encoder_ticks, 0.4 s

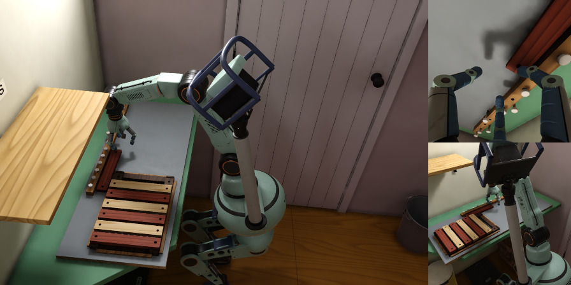R joints 13 10 92 -4 68 -5, 463 -121 64, -7 -10 -99, 99 -11 -6, 71, tips 0 -43 147, 38 22 147, -38 22 147. Torso joints 56. Base. Camera 182 1256 1262, -7 -76 -65, -100 3 6
2191,2160,3093,2007,2820,1994,71,0,-43,147,38,22,147,-38,22,147,56,0,0,2048

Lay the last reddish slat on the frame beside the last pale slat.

2192,2169,3112,2007,2793,1994,71,0,-43,147,38,22,147,-38,22,147,56,0,0,2048
